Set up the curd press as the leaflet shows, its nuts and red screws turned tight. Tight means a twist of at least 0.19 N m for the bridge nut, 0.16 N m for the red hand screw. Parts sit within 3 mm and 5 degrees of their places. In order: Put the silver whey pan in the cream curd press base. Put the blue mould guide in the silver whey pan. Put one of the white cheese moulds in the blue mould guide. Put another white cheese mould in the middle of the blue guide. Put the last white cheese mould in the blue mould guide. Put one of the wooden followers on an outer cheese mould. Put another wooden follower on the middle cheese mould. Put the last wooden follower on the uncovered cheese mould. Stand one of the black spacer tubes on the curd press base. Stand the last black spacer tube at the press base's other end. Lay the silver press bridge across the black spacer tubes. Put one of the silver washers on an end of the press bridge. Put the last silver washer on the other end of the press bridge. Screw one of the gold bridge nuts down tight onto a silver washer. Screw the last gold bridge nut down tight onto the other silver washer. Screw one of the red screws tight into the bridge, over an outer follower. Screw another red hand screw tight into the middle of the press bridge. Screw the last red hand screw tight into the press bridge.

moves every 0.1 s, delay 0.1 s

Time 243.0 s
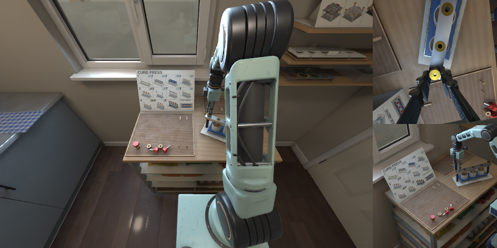C549 R534631387500600501487501401025e526517311

R500500499501555500500
R500500499500555500500
R500500499500552500510
R500500499500532500500
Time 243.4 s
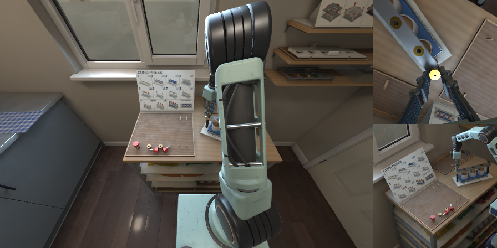C549 R534631387500600501418501442025e520518311

R500500500500511500500
hold
R501500501500496500500
R500500500500476500500
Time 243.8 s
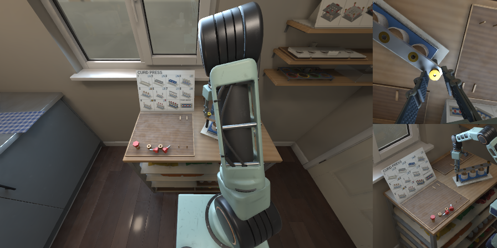C549 R534631387500600501409501458035e517519311

R500500500500456500500
R500500500500447499500
R500500500500445499500
R500500500500446500500
